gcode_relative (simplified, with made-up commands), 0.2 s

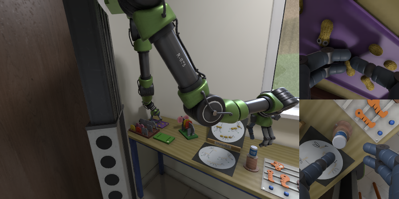R 582 -58 962, 0 0 -100, 5 -100 0, 43, tips 0 -31 146, 12 30 147, -12 30 147. L 145 606 786, 1 0 -100, 96 -28 1, 2, tips 0 10 130, 12 -6 130, -12 -11 131. Base. Camera 61 -604 1381, 3 96 -27, 99 -6 -9

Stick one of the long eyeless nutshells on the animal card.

T1 G91 G1 X0.0 Y0.0 Z0.0 A0.0 B0.0 C0.0 S43.5
T2 G91 G1 X0.9 Y-0.1 Z7.5 A0.0 B0.0 C0.0 S0.0
